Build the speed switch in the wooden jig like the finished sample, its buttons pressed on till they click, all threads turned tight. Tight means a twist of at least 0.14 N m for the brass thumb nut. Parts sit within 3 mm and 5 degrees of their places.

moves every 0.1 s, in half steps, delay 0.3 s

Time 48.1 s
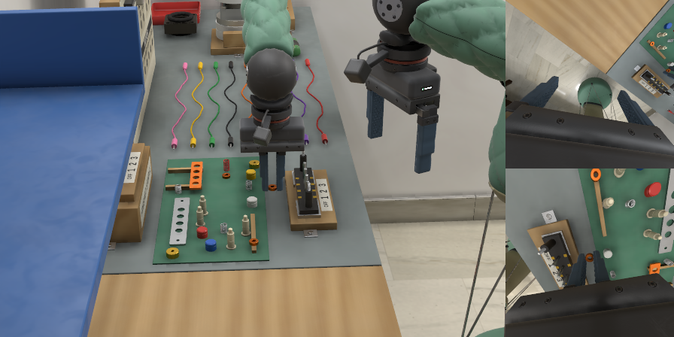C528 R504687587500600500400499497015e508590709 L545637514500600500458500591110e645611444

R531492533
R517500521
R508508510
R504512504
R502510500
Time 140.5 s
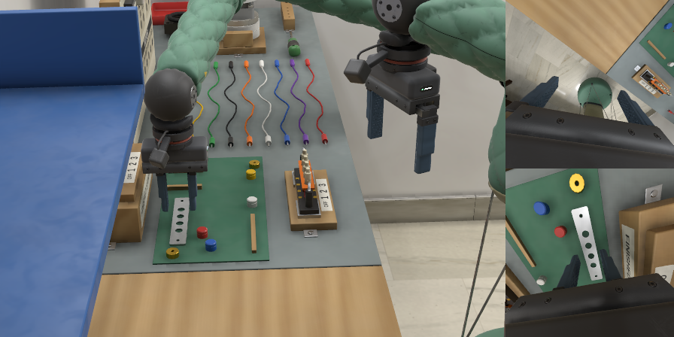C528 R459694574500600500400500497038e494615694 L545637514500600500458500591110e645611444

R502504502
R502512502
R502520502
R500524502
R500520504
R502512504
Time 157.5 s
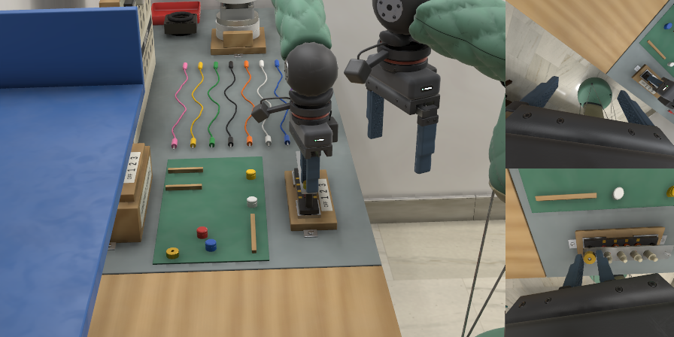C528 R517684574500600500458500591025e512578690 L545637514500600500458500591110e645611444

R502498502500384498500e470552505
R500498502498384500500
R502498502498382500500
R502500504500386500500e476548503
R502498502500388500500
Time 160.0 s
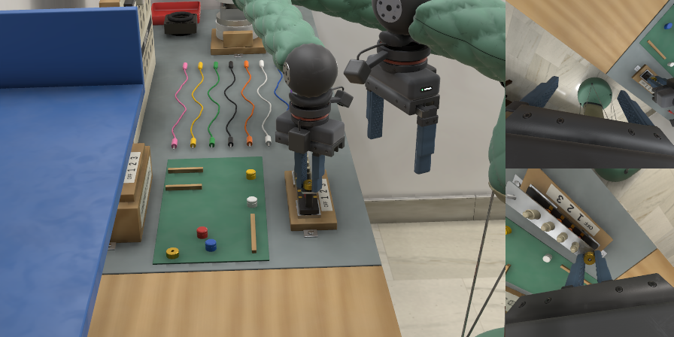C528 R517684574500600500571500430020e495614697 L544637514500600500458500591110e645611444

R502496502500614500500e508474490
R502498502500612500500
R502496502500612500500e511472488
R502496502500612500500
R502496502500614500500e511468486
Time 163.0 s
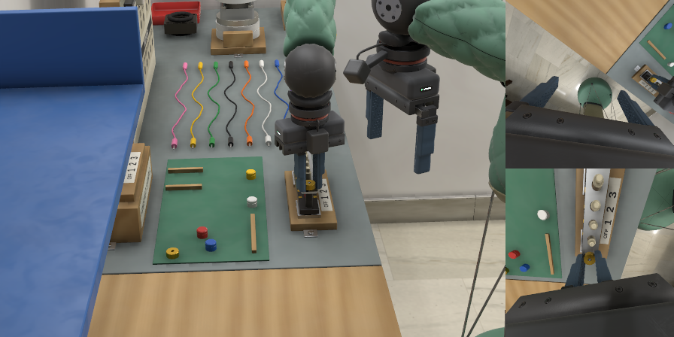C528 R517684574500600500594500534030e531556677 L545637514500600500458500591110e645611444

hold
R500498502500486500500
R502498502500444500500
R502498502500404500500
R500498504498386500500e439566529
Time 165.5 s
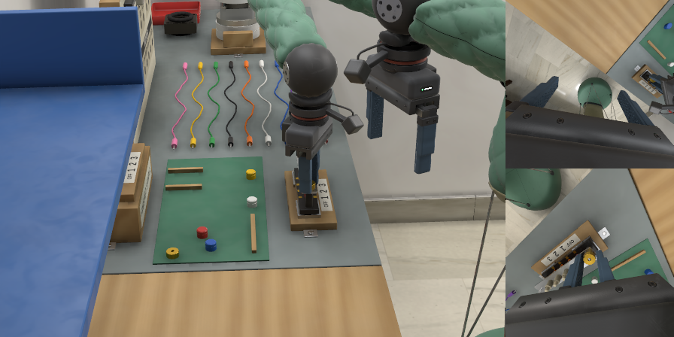C528 R517684574500600500482500402025e498607697 L545637514500600500458500591110e645611444

R502498502500384500500e488534493
R500498502500386500500
R500498502500398500487
R500498504500442500500
R502496502500480500500e498504492
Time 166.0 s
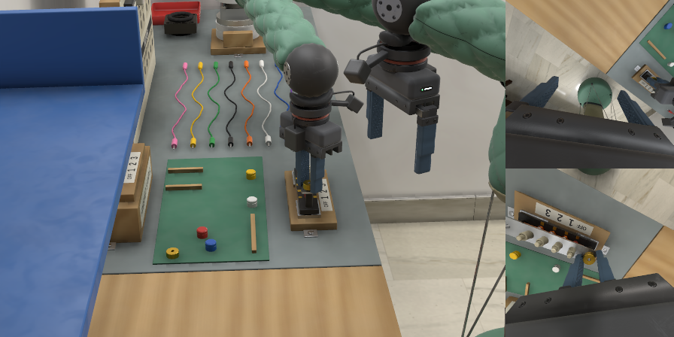C528 R517684574500600500577500436025e495614697 L545637514500600500458500591110e645611444

hold
R502496502500514500500
R502496502500558500500
R502498502500596500500e502486494
R502498502500614500500e506476492
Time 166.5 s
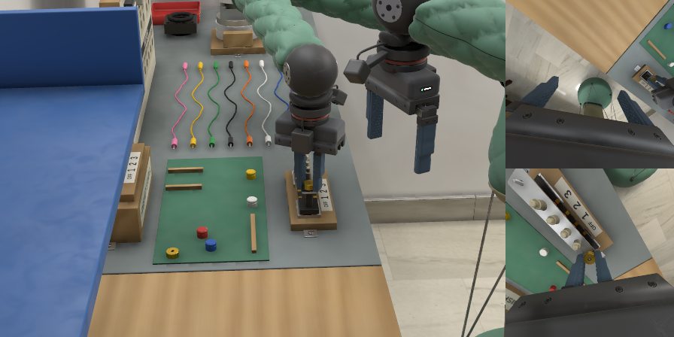C528 R517684574500600500589500455020e494616697 L545637514500600500458500591110e645611444

R502496504500618500500
R502498502500616500500e506478492
R502498502500616500500e508472490
R502498502500616500500
R502498502500618500500e509472488
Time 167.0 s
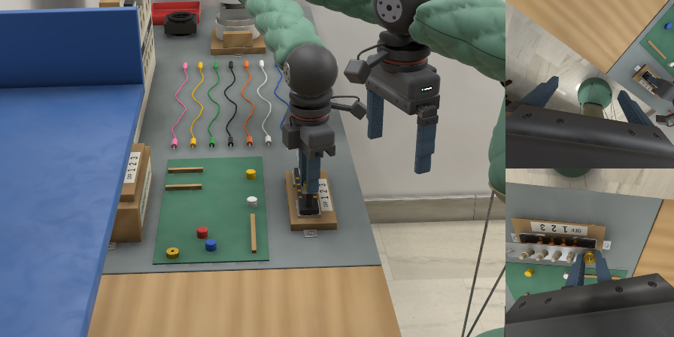C528 R517684574500600500514500401020e497609697 L545637514500600500458500591110e645611444

R502498502500616500500
R502498502500616500500e513466487
R502496502500616500500
R502496502500614500500e513468487
R502496502500616500500
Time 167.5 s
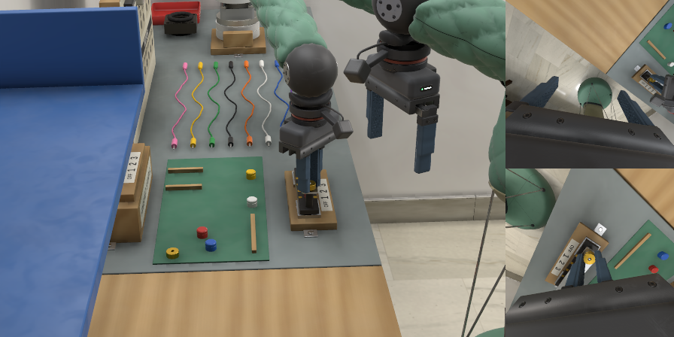C528 R517684574500600500420500440020e500600696 L544637514500600500458500591110e645611444

R502496502500616500500e517464483
R502496502500614500500
R502496502500616500500e521460479
R500496502500616500500
R500496502500614500500e523456473
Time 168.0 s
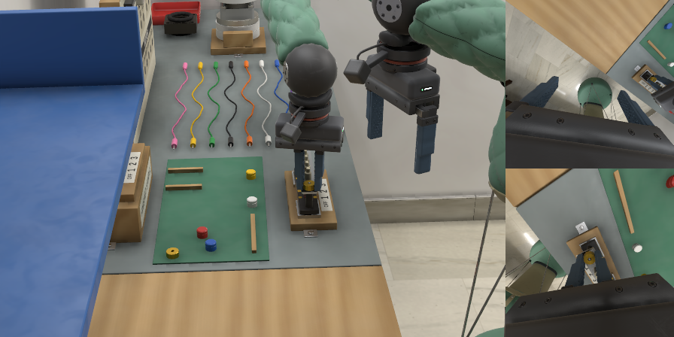C528 R517684574500600500408500540020e505589694 L545637514500600500458500591110e645611444

R500496502500614500500
R500496502502616502500
R502496502502616500500e534452463
R502496502500616500500
R502496502500614500500
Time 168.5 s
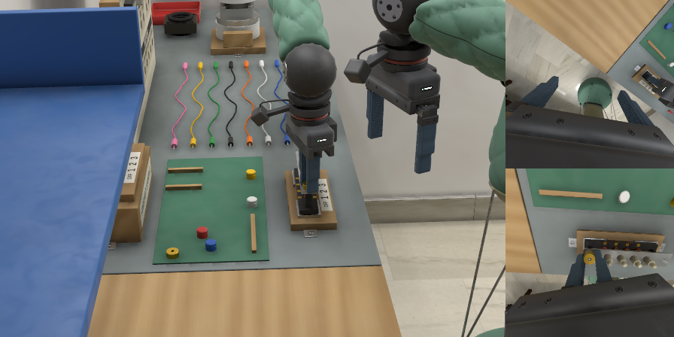C528 R517684574500600500490500599020e513576689 L545637514500600500458500591110e645610444

R502496504500616500500
R500496504502616500500e548446448
R500496502502600500500
R502496502500556502500
R500496504500520500500
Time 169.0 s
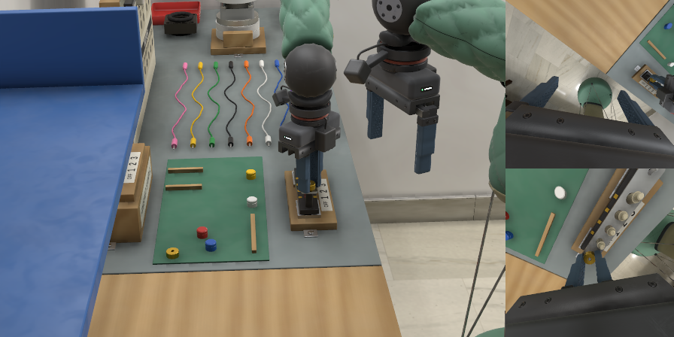C528 R517685574500600500582500557020e526560681 L544637514500600500458500591110e645611444

hold
R500498504
hold
R504496502500500502510
R502496502500500500505
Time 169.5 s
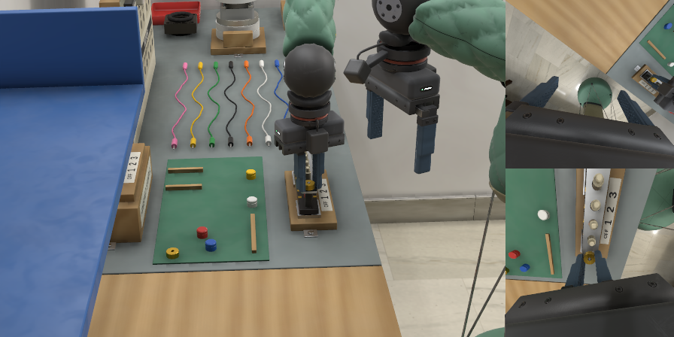C528 R517684574500600500594500534020e530556678 L544637514500600500458500591110e645611444

hold
hold
hold
R502498502
R502498502500492502500
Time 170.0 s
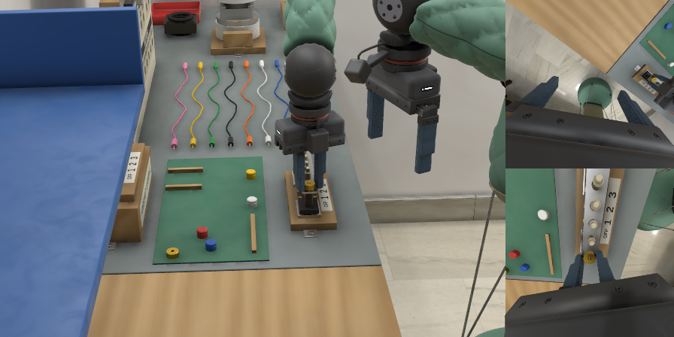C528 R517684574500600500594500534025e530556677 L545637514500600500458500591110e645611444

R502498502500452500500
R502496502500410500500
R500498504498390500500
R500498504498384500500
R502498502500384500500e445568522
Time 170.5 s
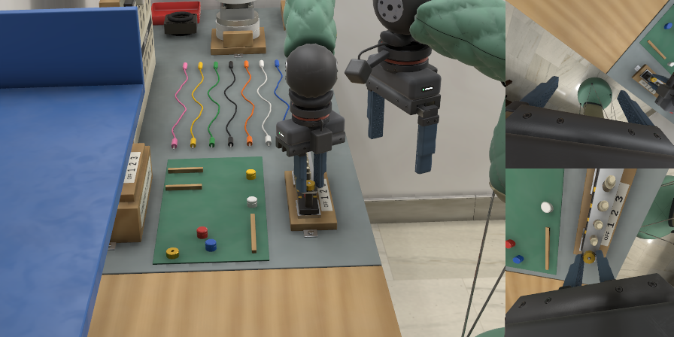C528 R517684574500600500578500563025e525561681 L545637514500600500458500591110e645611444

R502498500500386500500
R502498500500384500500e455562514
R500498502500384500500
R502498502500382500500
R502498504500384500500e463558510
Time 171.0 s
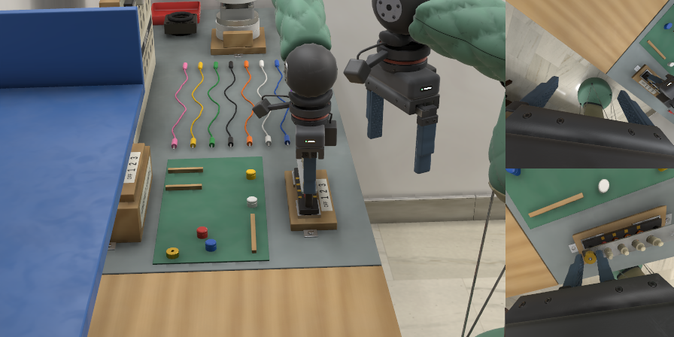C528 R517684574500600500484500599025e513577689 L545637514500600500458500591110e645611444

R502498502498386500500
R502496502498386500500e472552507
R502498502500384500500
R500496502500384500500e476548501
R500498502500386500500
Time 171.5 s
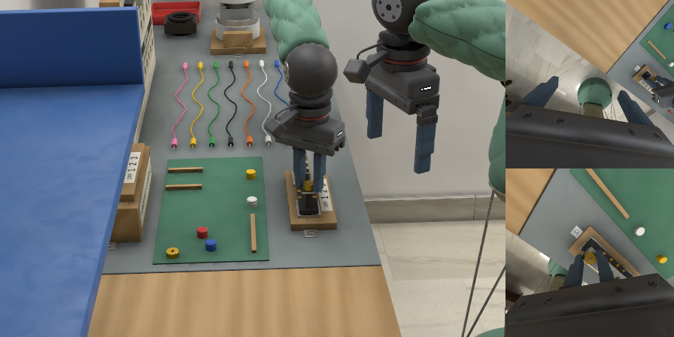C528 R517684574500600500406500534025e505590694 L545637514500600500458500591110e645611444

R502498502500386500500e478546499
R502498502500386500500
R502498502500386500500e482542499
R500500504500384500500
R502496504500382500500e484540497
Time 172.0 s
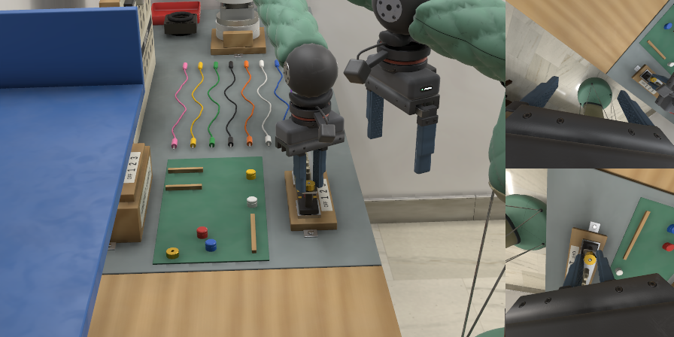C528 R517684574500600500424500435025e500601696 L544637514500600500458500591110e645610444

R502498502500384500500
R502498502500384500500e486536495
R500498502500386500500
R500496502500384500500e488536495
R502498502500384500500
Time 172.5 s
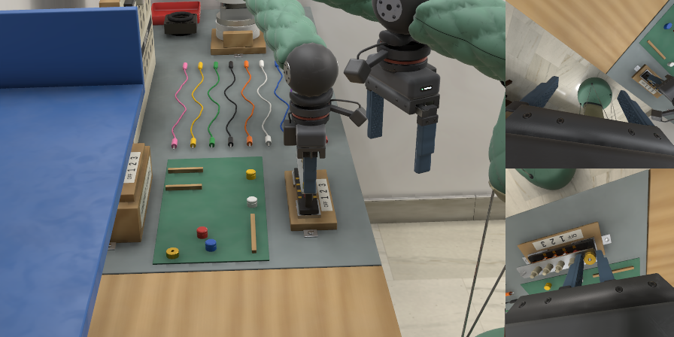C528 R517684574500600500519500402025e496610697 L545637514500600500458500591110e645611444

R502498502500390500488e490532494
R500498502500432500500
hold
hold
R502496502500508500500
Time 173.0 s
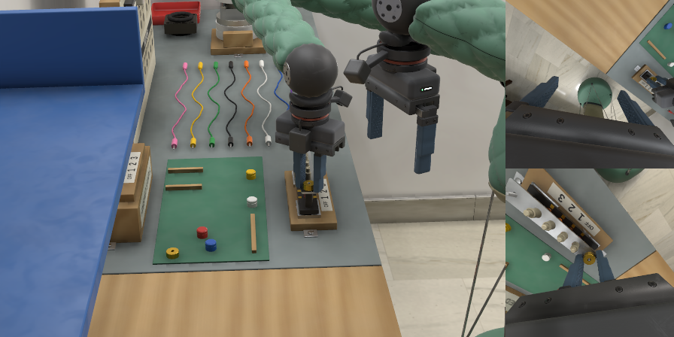C528 R517684574500600500590500457020e494617697 L544637514500600500458500591110e645611444

R502496502500546500500
R502496502500590500500e504482490
R502496502500612500500
R502496502500616500500e506474492
R502496502500616500500
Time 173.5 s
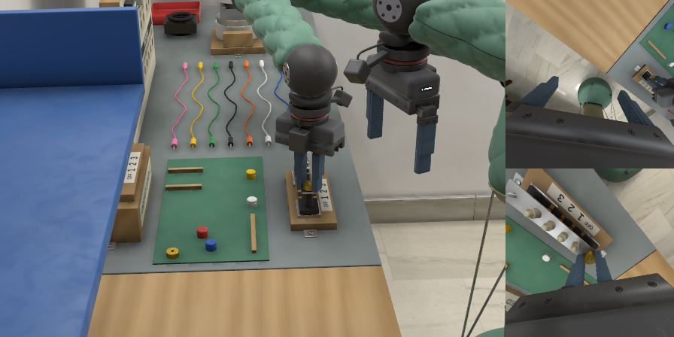C528 R517684574500600500572500431020e495615697 L544637514500600500458500591110e645611444

R502496502500616500500e508474490
R502496502500616500500
R502496502500614500500e508472490
R502496502500616500500
R502496502500616500500e511468488
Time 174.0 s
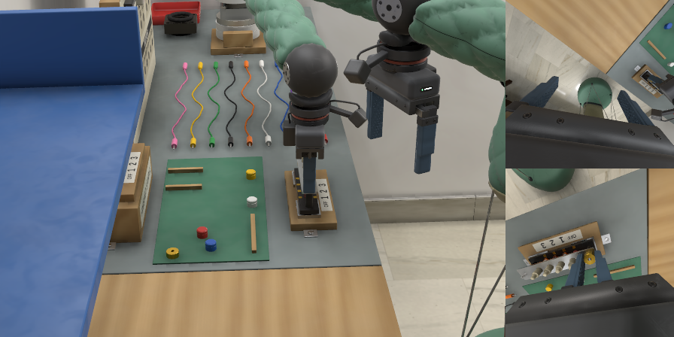C528 R517684574500600500476500403020e498607697 L545638514500600500458500591110e645611444

R502496502500616500500
R502496502500618500500e515466487
R502496502500614500500
R502496502500614500500e515466485
R502496502500616500500
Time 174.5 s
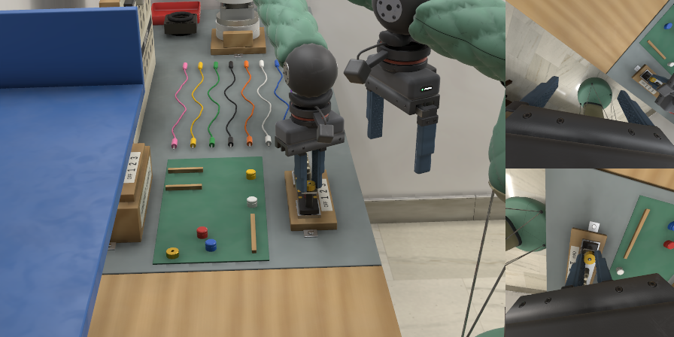C528 R517684574500600500403500474020e502597695 L545637514500600500458500591110e645611444

R502496502500616500500e519460481
R502496502500616500500
R502496502500616500500e523458477
R502496502500618500500
R502496502500616500500e527454471
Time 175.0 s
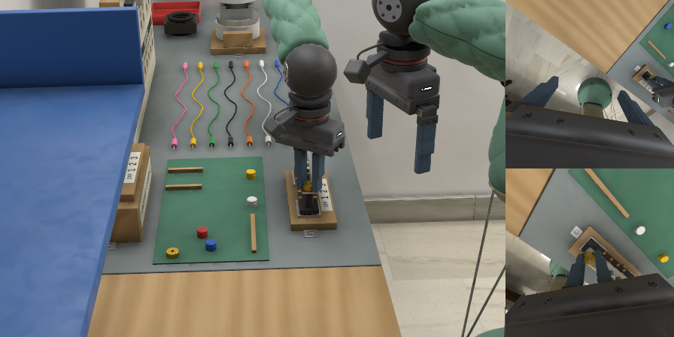C528 R517684574500600500429500570020e507586692 L545637514500600500458500591110e645611444

R502496502500614500500
R500496502500616500500
R500496502502616500500e538450462
R500496504502614500500
R502496502502614500500
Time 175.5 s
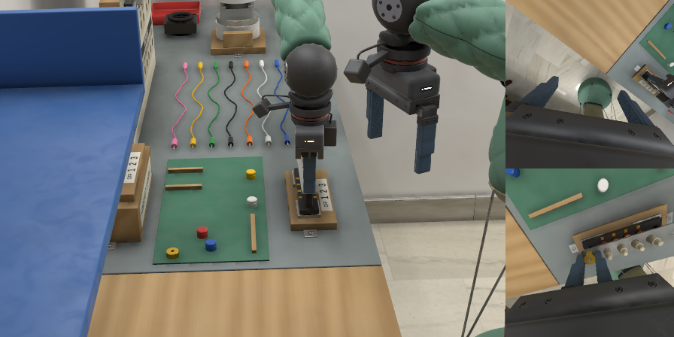C528 R517684574500600499527501596020e516572687 L545637514500600500458500591110e645611444

R502496504500606500500
R502496504500568500500
R502496504500526500500
hold
hold
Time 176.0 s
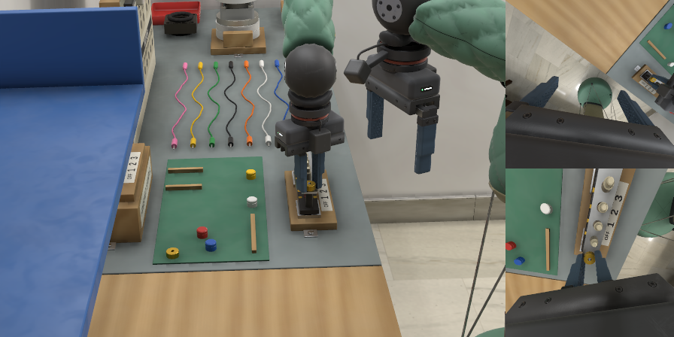C528 R517684574500600500593500536020e528558679 L545637514500600500458500591110e645611444

R502496502500500500510
R502496502500500500505
hold
R500498502
R500498502500492500500
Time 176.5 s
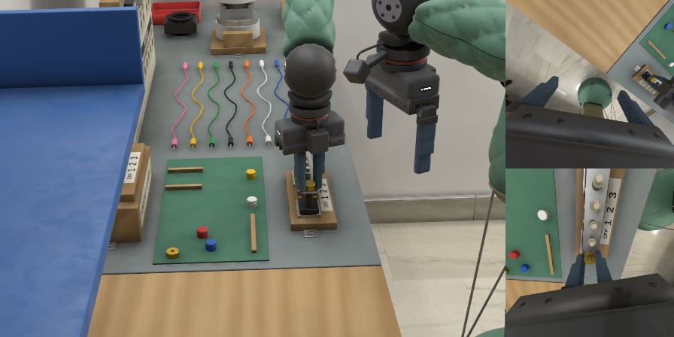C528 R517684574500600500594500534029e528558679 L545637514500600500458500591110e645611444

R500498502500452500500
R502498502500410500500e449552520
R500500504500388500500
R500498502500384500500
R502498502500384500500
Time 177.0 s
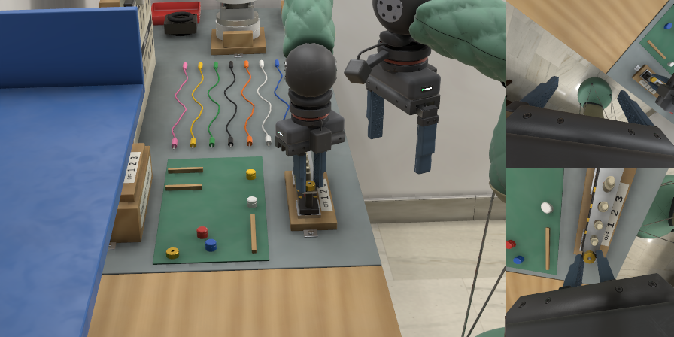C528 R517684574500600500578500563025e524563682 L545637514500600500458500591110e645611444

R502496502498384500500e453564520
R502496502498386500500
R502496502500384500500
R502498502500386500500e464558508
R500500502500384500500
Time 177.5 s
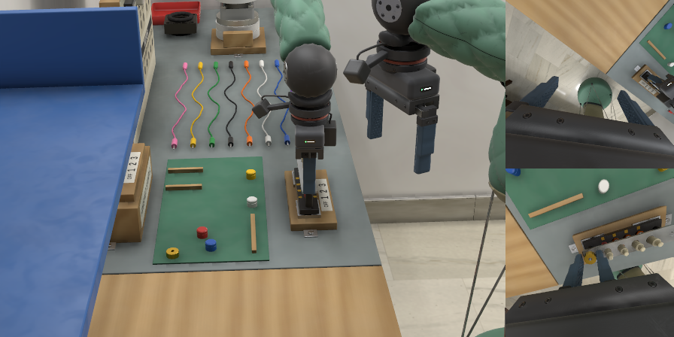C528 R517684574500600500482500598025e512578690 L545637514500600500458500591110e645611444

R500498502500386500500e470554507
R502498502500386500500
R502496502500386500500e474550505
R502498502498382500500e476548503
R502498502498386498500
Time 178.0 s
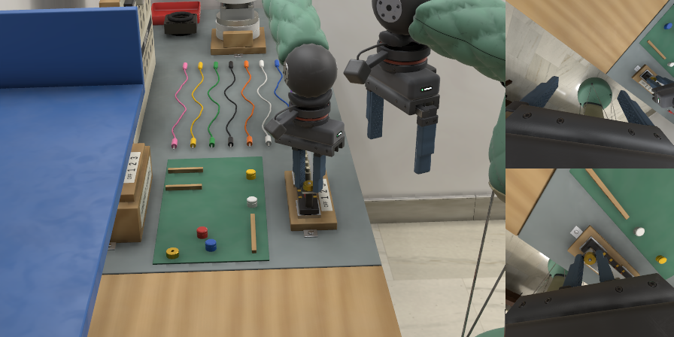C528 R517684574500600500406500535025e504591694 L544637514500600500458500591110e645611444

R502498504500386500500e480546497
R500498502500384500500
R502496502500384500500e482542497
R502498502500382500500
R502498502500382500500e484540497
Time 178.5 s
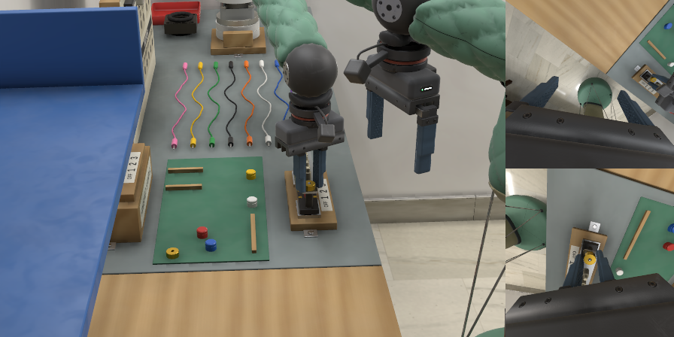C528 R517684574500600500424500435025e500602696 L544637514500600500458500591110e645611444

R500498502500382500500
R500498502500384500500e486538497
R502498502500386500500
R502498502500386500500e488532495
R500498502500386500500
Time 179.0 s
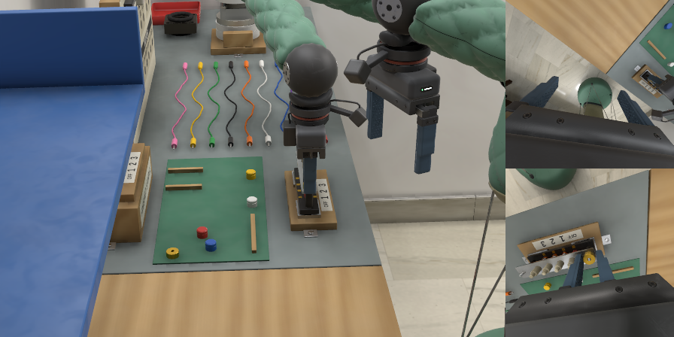C528 R517684574500600500520500402025e496611697 L544637514500600500458500591110e645611444

R500496502500394500487e490530494
R502498504500430500500
R502496502500472500500
hold
R502498502
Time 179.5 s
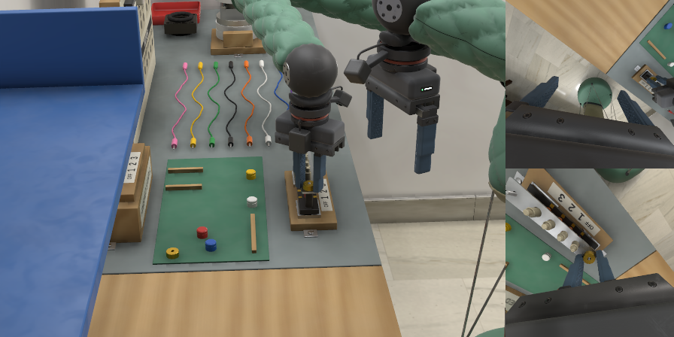C528 R517684574500600500590500456025e494617697 L544637514500600500458500591110e645611444

hold
R502498504500508500500
R502498504500546500500
R502498502500588500500e502486494
R502498502500608500500
R502498502500610500500e506478492
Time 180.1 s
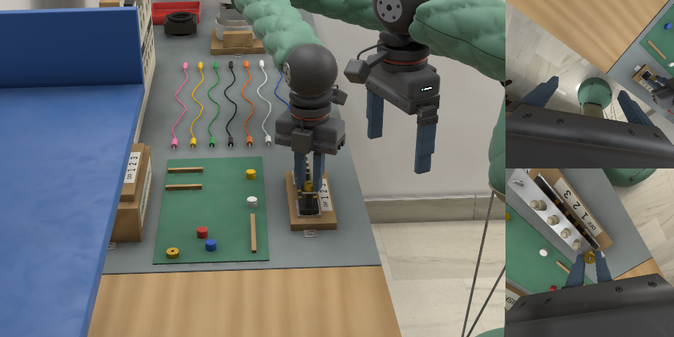C528 R517684574500600500589500454020e494617697 L545637514500600500458500591110e645611444

R502498502500610500500
R502498502500612500500e506476492
R502498502500612500500
R502498502500612500500e508472490
R502498502500610500500
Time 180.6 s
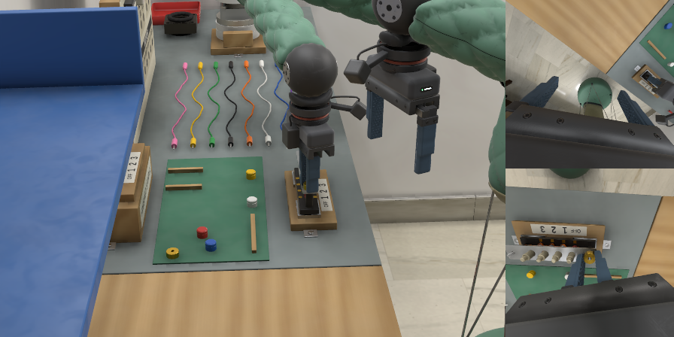C528 R517684574500600500511500401020e497609697 L545637514500600500458500591110e645611444

R502498502500612500500e511472488
R502498502500612500500
R502498502500610500500e511470486
R502498502500612500500
R502498502500612500500e515466485
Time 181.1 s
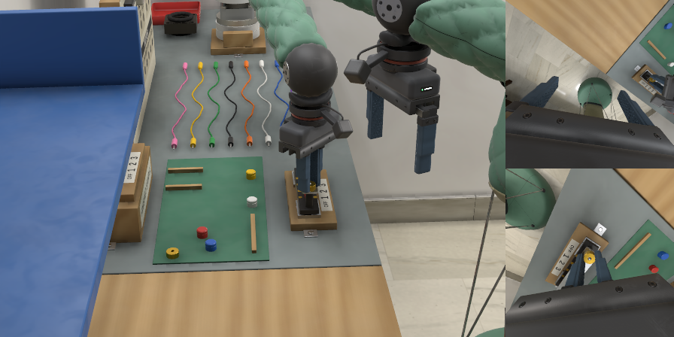C528 R517684574500600500421500439020e500601696 L545637514500600500458500591110e645611444

R502498502500612500500
R502498502500610500500e517464481
R502498502500610500500
R500498502500610500500
R500498502500614500500e521460475
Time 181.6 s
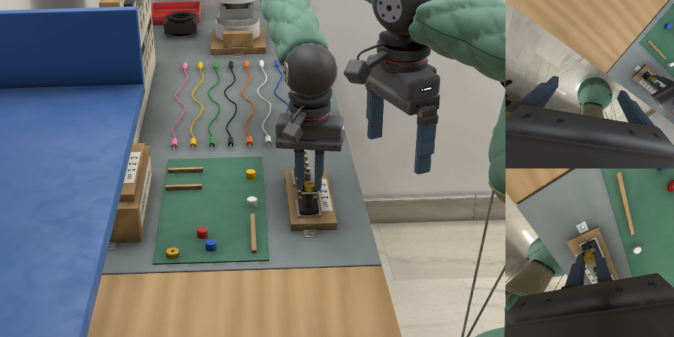C528 R517684574500600500407500536020e505590694 L545637514500600500458500591110e645611444

R500498502500606500500
R502496502500570500500
hold
R502496502500506500500
hold
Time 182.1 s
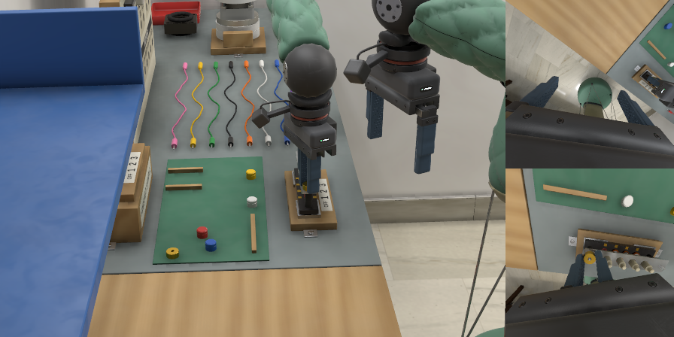C528 R517684574500600500475500597021e511580691 L545637514500600500458500591110e645611444

hold
R502496502500528500500
R502496502500552500500
R500496502500542500500e511484482
hold
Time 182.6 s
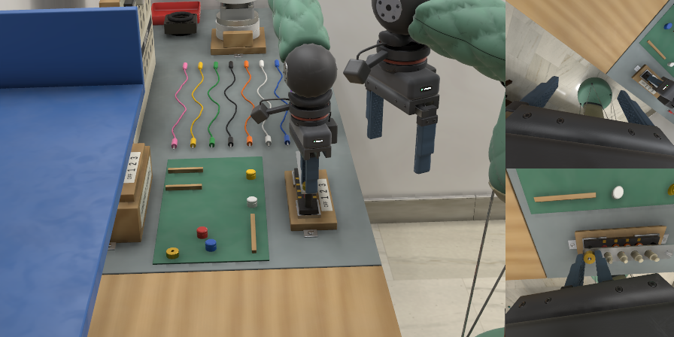C528 R517684574500600500482500598021e511578690 L544637514500600500458500591110e645610444

R500496502500504500500
hold
R502496502500508502500
R502496502500540502500
R502496502500570500500
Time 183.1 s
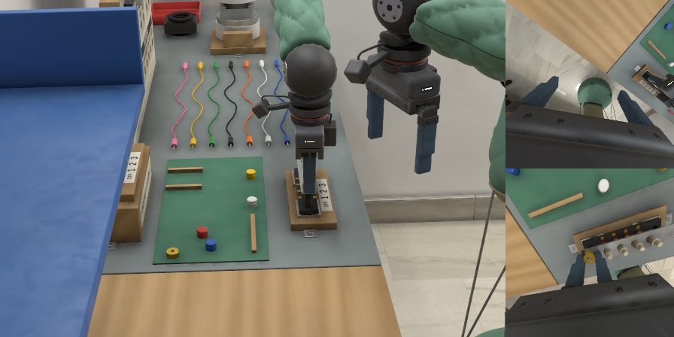C528 R517684574501600500505500600020e514575689 L545637514500600500458500591110e645611444

R500496504500556500500
R500496504
hold
hold
R502498502500500500510
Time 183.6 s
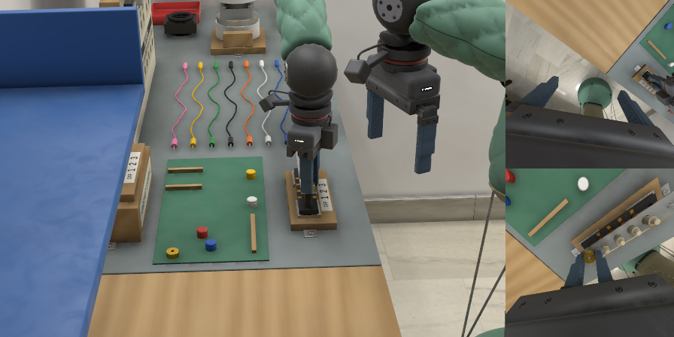C528 R517684574500600500539500592021e517571687 L545637514500600500458500591110e645611444

R502498502500500500504
R502492502
R500482502
R496470500500496500500
R488458497500486500500
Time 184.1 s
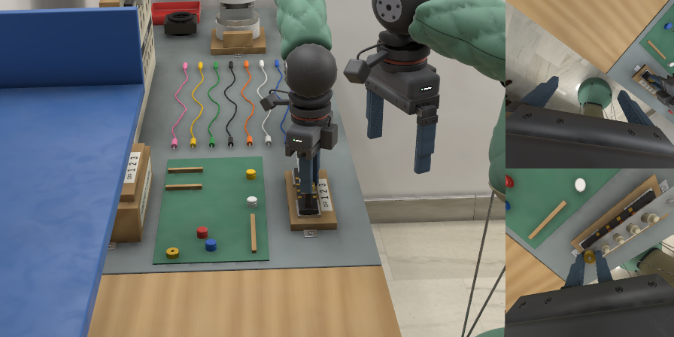C528 R517684574500600500540500592026e517571687 L545637514500600500458500591110e645611444

R468466489498462500500
R443488475500432500500e458554488
R423510467500412500503e445572473
R416518462500404500500e443580469
R418520464500402500500e447582470
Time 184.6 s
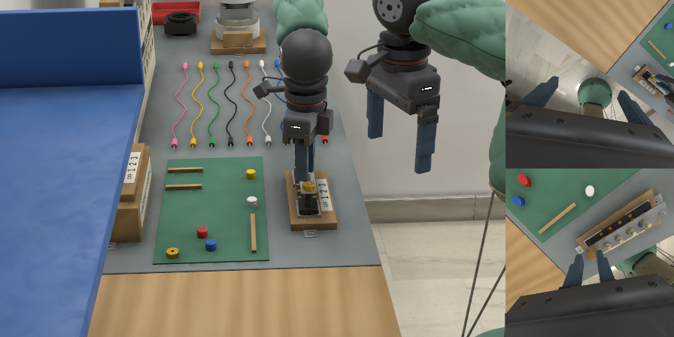C528 R512677572500600500520500598025e514575688 L545637514500600500458500591110e645611444

R420522464498402502500e453582466
R418522464498400502503e458578462
R418522464498400500500e462576458
R420524464500402500500
R418528464500400502500
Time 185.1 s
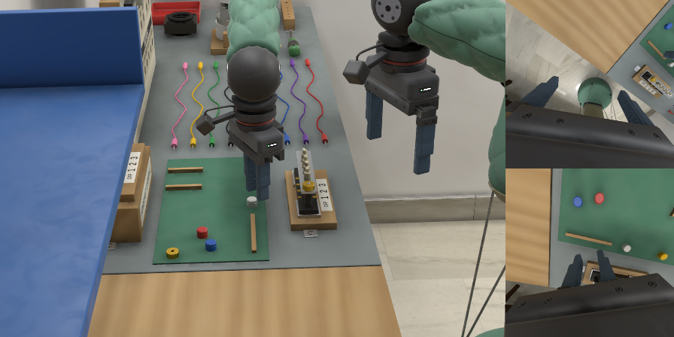C528 R490683561500600500438500578031e502594682 L544638514500600500458500591110e645611444

R421526466498406502500
R431522469498416500500e480562453
R441520473498426500500e484554451
R453516480498442502500e488544459
R467514486500460502500
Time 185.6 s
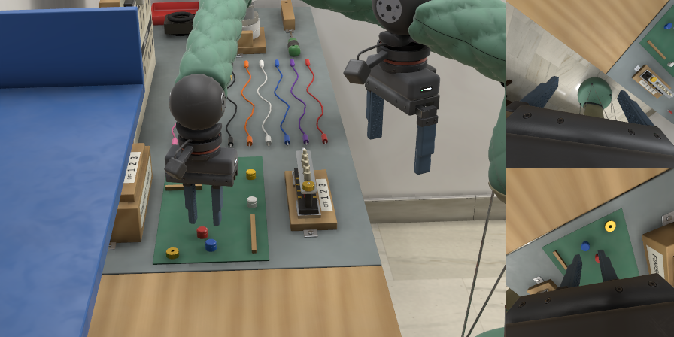C528 R469690552501600500400501502031e495610672 L544638514500600500458500591110e645611444

R480510493500482502500
R490506498
hold
hold
hold
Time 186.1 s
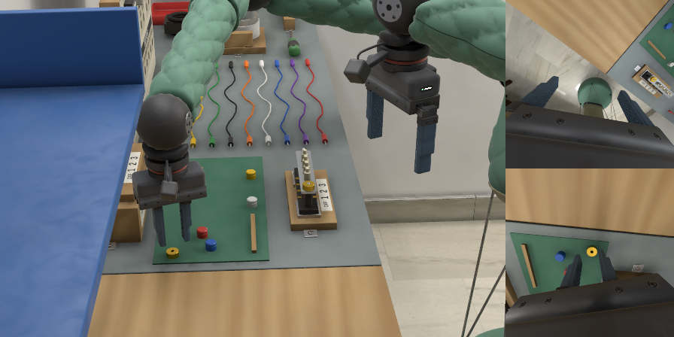C528 R459695547500600500406500465031e494616667 L545637514500600500458500591110e645610444

R502504502
R502512502
R502520502
R502522504
R502518504
